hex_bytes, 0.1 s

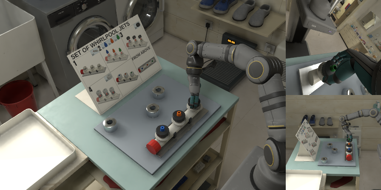R 158 908 869, 0 100 0, -20 0 -98, 48, tips 12 7 105, 18 67 106, 3 68 105. Base. Camera 1849, -4 70 71, 100 6 0

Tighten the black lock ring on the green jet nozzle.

7F580080081A7FFA4B9FE8028418007F57D68008007EB800800800800
